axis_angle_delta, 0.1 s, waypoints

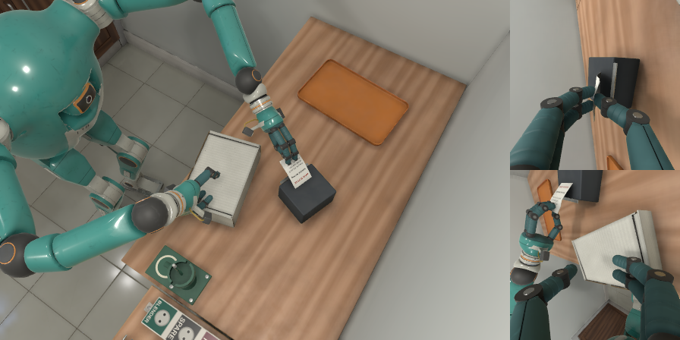R 615 -103 974, 14 69 -71, -18 -69 -70, 50, tips 0 -34 146, 12 32 147, -12 33 147. L 764 75 927, 73 -50 -47, -40 24 -88, 0, tips 0 5 145, 12 -7 147, -12 -7 146. Base. Camera 889 -422 1904, -18 39 -90, 92 40 -1

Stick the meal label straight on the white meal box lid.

right position: 0.0 0.0 0.0; rotation: -0.30 0.37 -0.88 1.0; thumb: 0.0 0.0 0.0; index: 0.0 0.0 0.0; middle: 0.0 0.0 0.0
left position: -3.7 0.5 3.8; rotation: -0.63 0.57 -0.53 0.7; thumb: 0.0 -1.1 -0.5; index: 0.0 1.0 -0.4; middle: 0.0 0.7 -0.3
base: 0.0 0.0 0.0
